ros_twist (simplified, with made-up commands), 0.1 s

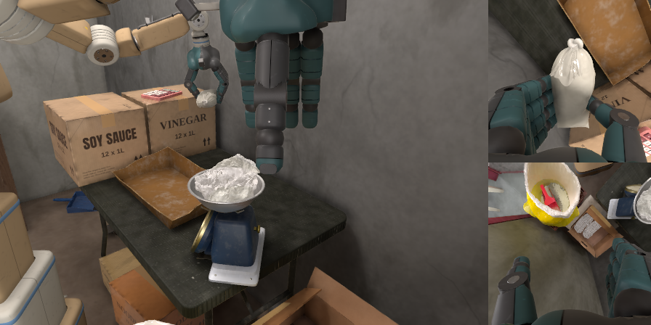R 714 -357 1251, 5 -8 -100, 23 97 -7, 156, tips 0 -96 181, 43 93 184, 14 93 184, -14 93 184, -43 93 184. L 606 528 1087, 11 10 -99, -99 2 -11, 48, tips 0 38 179, 43 -36 183, 14 -36 183, -14 -36 183, -43 -36 183. Camera 642 -774 1392, 7 91 -41, 100 -7 1

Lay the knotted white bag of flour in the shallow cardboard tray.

right_twist: {linear: {x: 0.000, y: 0.000, z: 0.000}, angular: {x: 0.00, y: 0.00, z: 0.00}}
right_gripper: {position: 0.156}
right_thumb: {thumb_x: 0.000, thumb_y: 0.000, thumb_z: 0.000}
right_index: {index_x: 0.000, index_y: 0.000, index_z: 0.000}
right_middle: {middle_x: 0.000, middle_y: 0.000, middle_z: 0.000}
right_ring: {ring_x: 0.000, ring_y: 0.000, ring_z: 0.000}
right_little: {little_x: 0.000, little_y: 0.000, little_z: 0.000}
left_twist: {linear: {x: -0.047, y: -0.048, z: -0.066}, angular: {x: -0.03, y: 0.03, z: 0.15}}
left_gripper: {position: 0.034}
left_thumb: {thumb_x: 0.000, thumb_y: 0.000, thumb_z: 0.000}
left_index: {index_x: 0.000, index_y: 0.000, index_z: 0.000}
left_middle: {middle_x: 0.000, middle_y: 0.000, middle_z: 0.000}
left_ring: {ring_x: 0.000, ring_y: 0.000, ring_z: 0.000}
left_little: {little_x: 0.000, little_y: 0.000, little_z: 0.000}
